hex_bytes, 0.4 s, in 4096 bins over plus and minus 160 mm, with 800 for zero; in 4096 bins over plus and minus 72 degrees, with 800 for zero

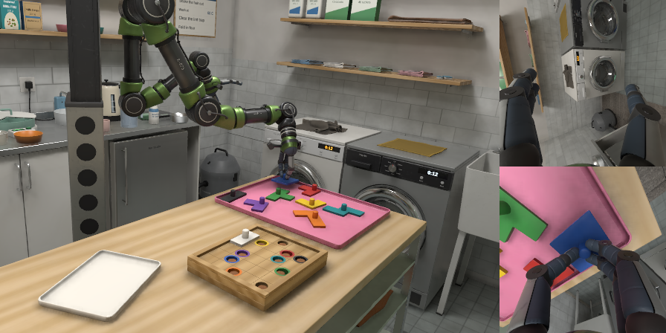R 176 499 1566, 0 100 0, -28 0 96, 6, tips 0 -12 145, 12 12 147, -12 10 146. L -67 274 1993, 77 44 45, -38 90 -23, 126, tips 0 75 145, 12 -74 147, -12 -74 147. Base. Camera 548, 2 29 96, 100 -7 0

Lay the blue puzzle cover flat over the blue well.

AA44086167E78057B9FFF8008187EC8007D87E98007E27E8800800800800800800000800800800800800800800800800800800800
